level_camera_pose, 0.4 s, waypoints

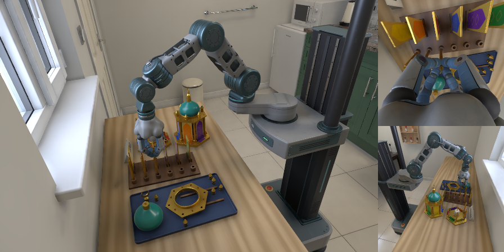R -177 583 747, 0 100 0, 76 0 -65, 3, tips 0 -11 156, 12 0 157, 0 11 157, -10 0 157. Base. Camera 730, -4 54 84, 100 7 0
R456646437500600500576500435003t500500500i500500500m500500500r500500500 B500500500

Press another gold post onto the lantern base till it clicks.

R455622440500600500574500433000t500517489i472500481m500472480r528500480
